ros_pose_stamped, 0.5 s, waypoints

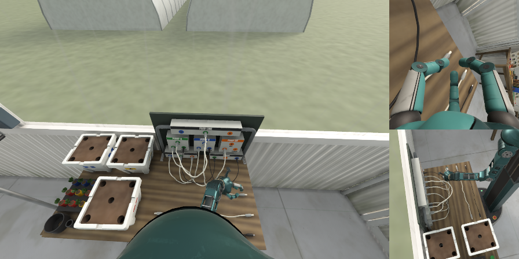R 358 -294 839, -14 -78 -60, -90 -15 40, 24, tips 0 -20 152, 18 10 153, -18 10 153. Base. Camera 109 -8 1694, 67 -7 -74, -10 -100 0
pose: {position: {x: 0.3585, y: -0.2940, z: 0.8392}, orientation: {x: 0.734, y: -0.513, z: 0.187, w: 0.403}}
gripper: {position: 0.0244}
thumb: {thumb_x: 0.0000, thumb_y: -0.0204, thumb_z: 0.1523}
index: {index_x: 0.0175, index_y: 0.0101, index_z: 0.1526}
middle: {middle_x: -0.0180, middle_y: 0.0104, middle_z: 0.1525}
base: {forward: 0.0000, left: 0.0000, turn_left: 0.000}

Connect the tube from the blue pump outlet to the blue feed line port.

pose: {position: {x: 0.3555, y: -0.2971, z: 0.8008}, orientation: {x: 0.735, y: -0.514, z: 0.186, w: 0.402}}
gripper: {position: 0.0246}
thumb: {thumb_x: 0.0000, thumb_y: -0.0201, thumb_z: 0.1525}
index: {index_x: 0.0174, index_y: 0.0102, index_z: 0.1526}
middle: {middle_x: -0.0185, middle_y: 0.0109, middle_z: 0.1521}
